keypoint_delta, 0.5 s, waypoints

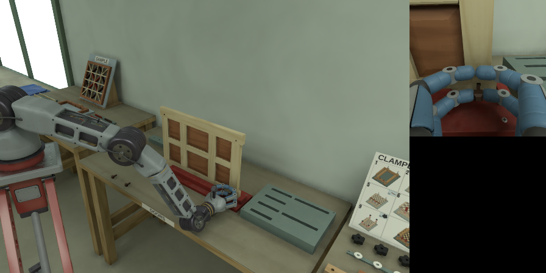R 122 809 1072, 64 0 77, 77 0 -64, 0, tips 19 -11 129, 18 5 129, -18 13 130, -18 -12 130. Base. Camera 872, 0 45 89, 100 -1 0

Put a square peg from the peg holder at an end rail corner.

R500499501481501515519500484t500490501i500515501m500504500r500495500 B500500500
